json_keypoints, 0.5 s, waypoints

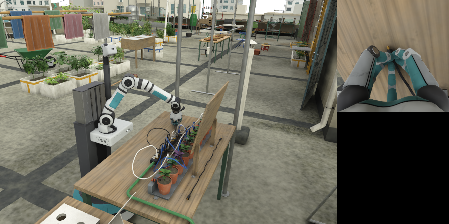R 512 359 25, -11 36 -93, 26 -89 -37, 6, tips 0 -8 139, 9 -4 144, 9 8 143, -10 8 142, -10 -5 145. Base. Camera 1235 -1435 983, -37 84 -40, 91 42 3
{"arm": {"points": [524.3, 315.9, 136.1, 508.3, 370.5, 29.7, 515.1, 347.4, 20.0], "thumb": [0.0, -8.2, 138.8], "index": [9.0, -3.9, 144.4], "middle": [8.9, 7.8, 142.8], "ring": [-9.8, 8.4, 142.2], "little": [-10.5, -5.1, 145.3]}, "base": [0.0, 0.0, 0.000]}

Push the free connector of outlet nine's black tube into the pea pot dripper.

{"arm": {"points": [523.9, 316.5, 176.2, 504.5, 381.9, 74.2, 518.0, 335.8, 55.2], "thumb": [0.0, 13.4, 120.3], "index": [-32.8, 11.0, 94.6], "middle": [-18.1, -24.3, 98.2], "ring": [15.9, -21.8, 101.1], "little": [32.6, 11.8, 93.9]}, "base": [0.4, 0.2, 0.000]}
